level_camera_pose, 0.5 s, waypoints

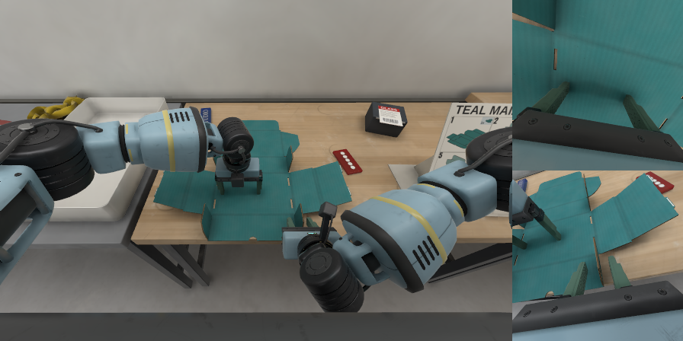R 109 469 222, -1 65 76, 100 0 0, 39. L -48 503 345, 0 100 0, 100 0 1, 99. Base. Head 0 50. Camera 1317, 0 77 64, 100 0 0
R527617305499565576600500500039 L488626336500600500600500501099 B500500500 E500500

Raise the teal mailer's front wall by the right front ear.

R527617306499566575600500501025 L488628336500600500600500501100
